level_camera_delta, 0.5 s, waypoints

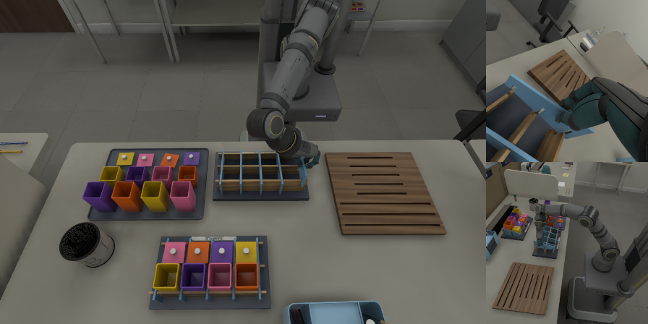R 161 587 380, 6 100 2, 100 -6 1, 0, tips 13 33 104, 20 44 106, 5 44 104. Base. Camera 694, -1 83 55, 100 1 0

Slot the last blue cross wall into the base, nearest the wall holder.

R500514501t507542470i493476486m498480486 B500500500
